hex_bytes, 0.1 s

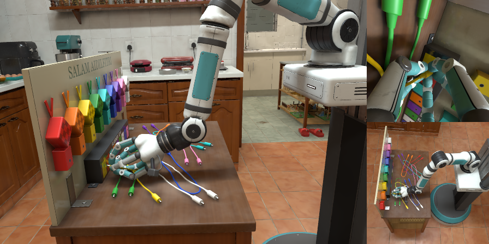R -207 347 742, -90 43 0, -35 -73 59, 10, tips 0 -12 144, 11 -4 145, 9 14 144, -7 8 144, -12 -3 143. Base. Camera 1184, -1 28 96, 100 4 0

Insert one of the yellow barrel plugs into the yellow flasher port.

80E80A81281F7EB803D33800800800800800800800800800800800800800800800800800800
